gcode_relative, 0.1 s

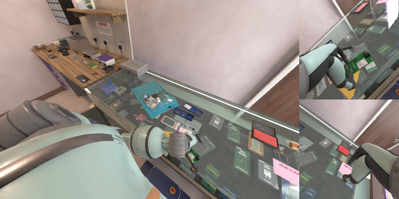R 437 -332 214, -1 1 -100, 100 0 -1, 22, tips 15 21 124, 15 73 126, 6 43 74, -10 40 66. L 362 12 22, -1 0 -100, -97 25 1, 22, tips 17 -21 107, 17 -70 108, 7 -44 65, -10 -42 57. Camera 114 49 566, 55 42 -72, 60 -80 -1

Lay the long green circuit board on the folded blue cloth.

T1 G91 G1 X0.0 Y0.0 Z0.0 A0.0 B0.0 C0.0 S21.6
T2 G91 G1 X0.0 Y0.0 Z0.0 A0.0 B0.0 C0.0 S6.8
